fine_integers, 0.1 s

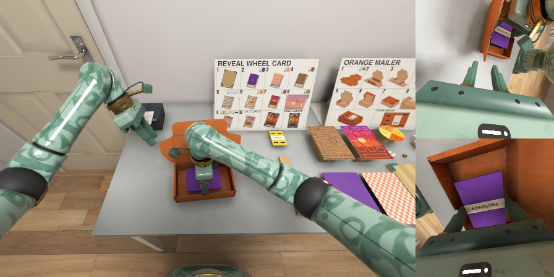R 418 16 52, -1 0 -100, 99 11 -1, 84. L 496 179 169, -21 -46 -87, -95 -11 29, 30. Base. Head 0 51. Camera 152 0 593, 63 0 -78, 0 -100 0
41752,1552,5217,-20907,-23338,108,8393,49560,17939,16932,20238,-16781,1841,3036,0,0,0,9,8891

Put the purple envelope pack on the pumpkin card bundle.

41767,1543,2527,-20948,-23395,6,7403,49546,17923,16949,20238,-16782,1844,3036,4,-7,0,9,8891
